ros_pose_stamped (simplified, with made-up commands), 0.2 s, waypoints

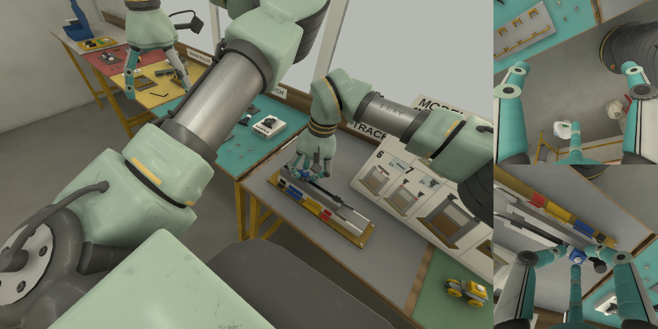R 486 142 893, 1 1 -100, 11 99 1, 33, tips 0 -24 147, 21 13 147, -21 12 147. L 340 471 1102, 0 0 -100, 0 -100 0, 142, tips 0 82 147, 71 -41 147, -71 -41 147. Base. Camera 90 50 1325, 54 41 -73, 61 -80 0
right_pose: {position: {x: 0.4859, y: 0.1422, z: 0.8926}, orientation: {x: 0.056, y: 0.998, z: 0.006, w: 0.005}}
right_gripper: {position: 0.0331}
right_thumb: {thumb_x: 0.0000, thumb_y: -0.0244, thumb_z: 0.1467}
right_index: {index_x: 0.0210, index_y: 0.0126, index_z: 0.1466}
right_middle: {middle_x: -0.0214, middle_y: 0.0124, middle_z: 0.1470}
left_pose: {position: {x: 0.3396, y: 0.4712, z: 1.1017}, orientation: {x: 1.000, y: 0.000, z: -0.001, w: 0.001}}
left_gripper: {position: 0.1421}
left_thumb: {thumb_x: 0.0000, thumb_y: 0.0820, thumb_z: 0.1466}
left_index: {index_x: 0.0711, index_y: -0.0410, index_z: 0.1465}
left_middle: {middle_x: -0.0711, middle_y: -0.0410, middle_z: 0.1465}
base: {forward: 0.0000, left: 0.0000, turn_left: 0.000}

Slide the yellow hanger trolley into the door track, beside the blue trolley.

right_pose: {position: {x: 0.4859, y: 0.1385, z: 0.9163}, orientation: {x: 0.056, y: 0.998, z: 0.006, w: 0.005}}
right_gripper: {position: 0.0333}
right_thumb: {thumb_x: 0.0000, thumb_y: -0.0245, thumb_z: 0.1467}
right_index: {index_x: 0.0215, index_y: 0.0127, index_z: 0.1467}
right_middle: {middle_x: -0.0208, middle_y: 0.0122, middle_z: 0.1470}
left_pose: {position: {x: 0.3396, y: 0.4713, z: 1.1016}, orientation: {x: 1.000, y: 0.000, z: -0.001, w: 0.000}}
base: {forward: 0.0000, left: 0.0001, turn_left: 0.000}
